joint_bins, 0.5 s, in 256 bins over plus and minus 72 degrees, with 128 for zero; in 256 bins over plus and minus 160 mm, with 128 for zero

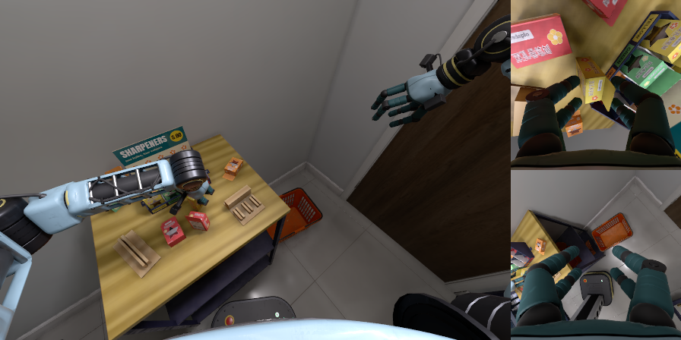R joints 105 78 -86 88 -77 82 -66, 531 -418 290, 39 25 -88, -14 -93 -33, 44, tips 19 -30 131, 19 30 132, -19 30 131, -19 -30 131. L joints 68 41 -83 116 48 -97 -45, 470 157 78, 35 22 -91, 40 84 36, 41, tips 19 28 131, 19 -30 131, -19 -29 131, -19 29 131. Torso joints 729. Base. Camera 130 -9 575, 64 -7 -77, -10 -99 0

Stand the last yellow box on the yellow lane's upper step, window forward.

128 128 128 128 128 128 128 103 128 128 128 128 128 128 128 128 128 128 128 128 128 128 128 128 128 128 128 31 128 122 128 128 135 128 128 135 128 128 121 128 128 128 128 128
